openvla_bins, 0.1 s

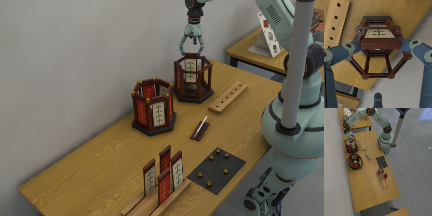R 152 -282 1708, -1 86 52, -74 -35 57, 108, tips 0 -37 146, 37 25 147, -90 52 134. Base. Camera 1069, -4 -81 -59

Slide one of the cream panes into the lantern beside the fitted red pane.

128 136 134 129 128 129 167 128 128 128 128 128 128 128 128 128 128 128 128
